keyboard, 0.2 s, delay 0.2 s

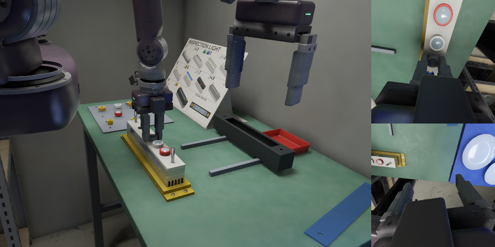R 121 112 419, 0 100 0, 71 0 -70, 94. L -73 328 687, 0 100 0, -88 0 -47, 26. Base. Camera 405, 2 39 92, 100 -5 0

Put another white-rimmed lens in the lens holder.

L> z13
